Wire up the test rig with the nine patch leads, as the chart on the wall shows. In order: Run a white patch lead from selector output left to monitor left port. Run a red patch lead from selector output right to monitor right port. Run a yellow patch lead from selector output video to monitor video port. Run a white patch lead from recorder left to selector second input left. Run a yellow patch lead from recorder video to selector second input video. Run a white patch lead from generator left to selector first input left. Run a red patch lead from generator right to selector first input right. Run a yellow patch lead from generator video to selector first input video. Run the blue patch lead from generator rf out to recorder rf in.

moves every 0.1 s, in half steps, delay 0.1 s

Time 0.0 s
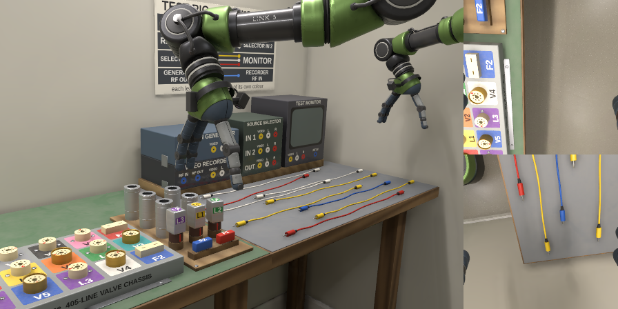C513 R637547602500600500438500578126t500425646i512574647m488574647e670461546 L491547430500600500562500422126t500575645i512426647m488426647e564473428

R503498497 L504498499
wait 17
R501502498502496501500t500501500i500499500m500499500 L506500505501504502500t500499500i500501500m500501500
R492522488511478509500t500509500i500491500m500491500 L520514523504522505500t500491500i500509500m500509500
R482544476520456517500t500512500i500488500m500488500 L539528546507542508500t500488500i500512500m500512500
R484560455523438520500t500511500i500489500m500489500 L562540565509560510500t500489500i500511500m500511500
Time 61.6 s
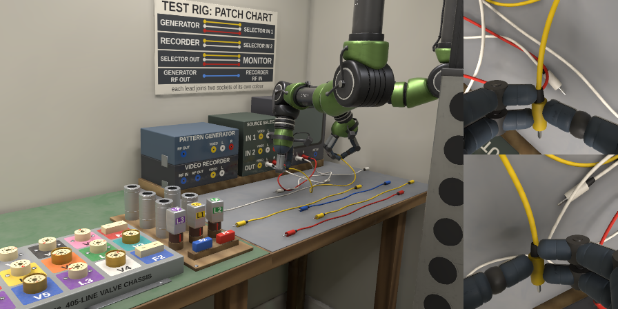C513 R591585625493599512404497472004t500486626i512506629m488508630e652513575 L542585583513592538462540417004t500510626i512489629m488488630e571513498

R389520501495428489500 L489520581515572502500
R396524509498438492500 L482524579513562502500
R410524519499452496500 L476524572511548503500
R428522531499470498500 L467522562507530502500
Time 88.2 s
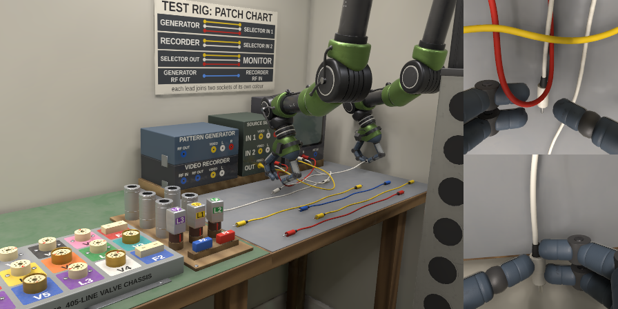C513 R631595661501600509430494571004t500486626i512507629m488509629e646511592 L539595583486598512570518431019t500518629i512483630m488483630e565512513

L491524497481490491500
L491526497481490491500
L493530498485492492500
L497534497
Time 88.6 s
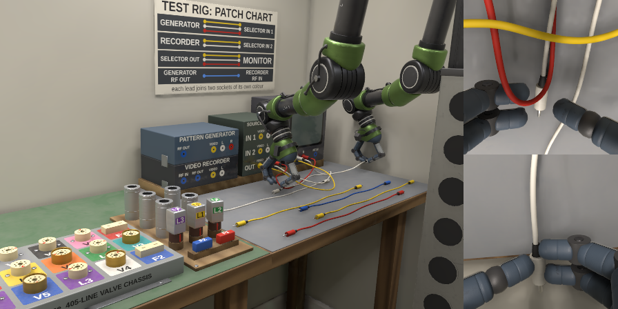C513 R630596661501600508430495571004t500486626i512507629m488509629e646511592 L538599583490600501575508434019t500518629i512483630m488483630e561510521

L501538498
L501534498
L501524498
L499516498t500501502
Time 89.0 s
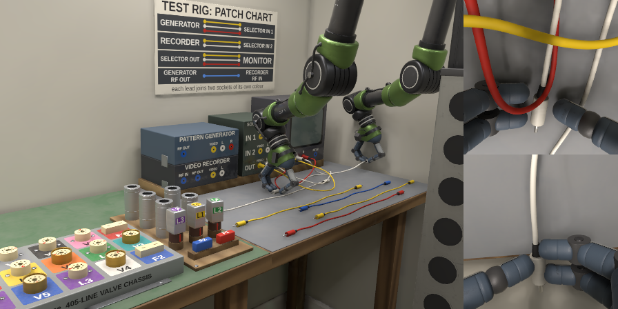C513 R631595661501600509430494571004t500486626i512507629m488509629e646511592 L538604583492600498575505434018t500517627i512483630m488483630e560509524

Lt500502502
Lt500499501i500503500m500503499
Lt500496500i500505499m500505498
Lt500493498i500508498m500507497
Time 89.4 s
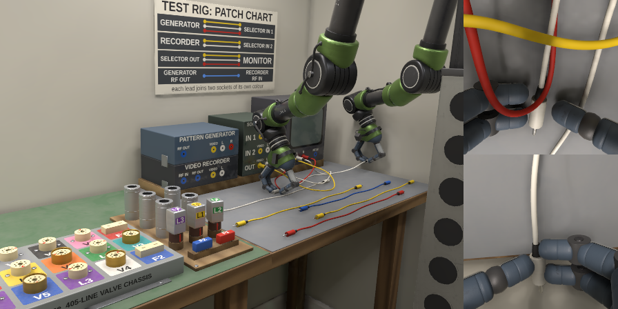C513 R631596661501600509430494571004t500486626i512507629m488509629e645511592 L538604583492600498575504434017t500517626i512483629m488484630e559509525

hold
Lt500497500i500504499m500503499
Lt500501503i500500502m500500501
L501504496t500505505i500497503m500497502
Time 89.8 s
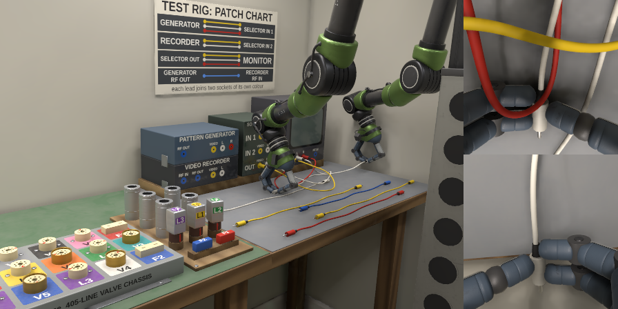C513 R630596661501600509430495571004t500486626i512507629m488509629e646511592 L537605583492600498575505435007t500512624i512488627m488488628e559509525

L501488498501500502500t500506505
L501470498503500503500
L502448499513504509500i500497502m500497501
L502434499525508513500i500497501
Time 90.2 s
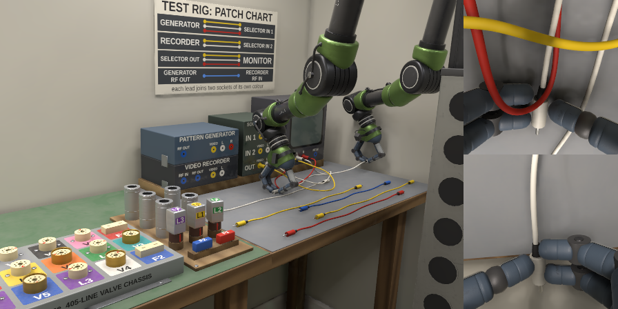C513 R630596661501600508430495571004t500486626i512507629m488509629e646511592 L537602583491600499575506435015t500517628i512485630m488485630e561510521

L503446497522508512500
L501468498515506508500
L499488498
hold
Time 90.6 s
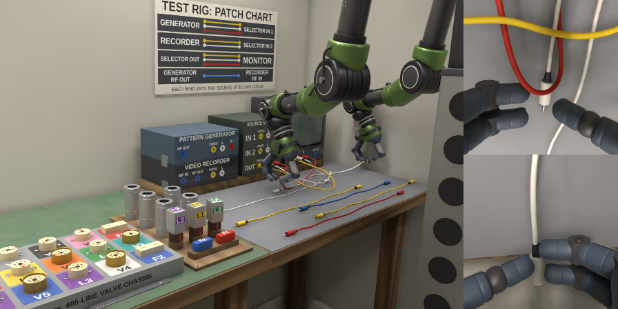C513 R631595661501600509430494571004t500486626i512507629m488509629e646511592 L538594583485598511572518433018t500518629i512483631m488483631e565512512

hold
hold
L488508483493500496500
L475518468485500492500
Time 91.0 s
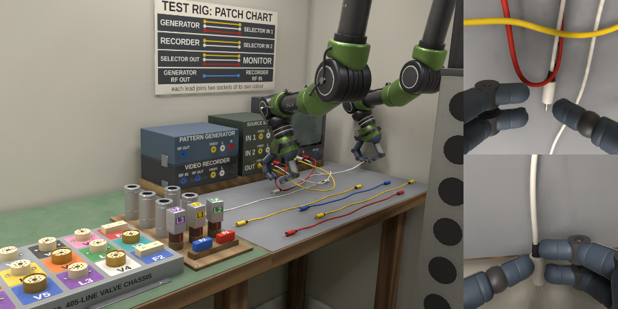C513 R630596661501600508430495571004t500486626i512507629m488509629e646511592 L537594584485598511572519433018t500518629i512483631m488483631e565512512

L464526457480500489500
L462530457480500489500
L471534467484500495500
L484534482
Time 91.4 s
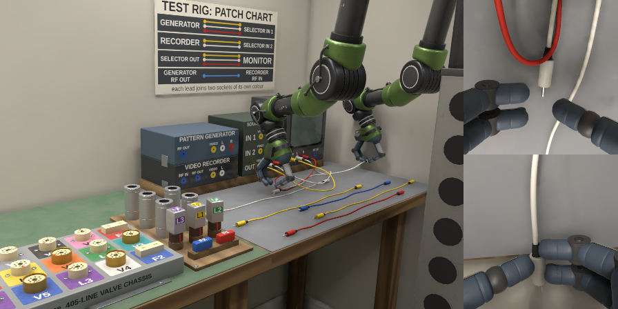C513 R630595661501600509430495571004t500486626i512507629m488509629e646511592 L532599577491600501572507431018t500518629i512483631m488483631e561511517

L495530491
L502522499500500500500
L517512514
L530504529
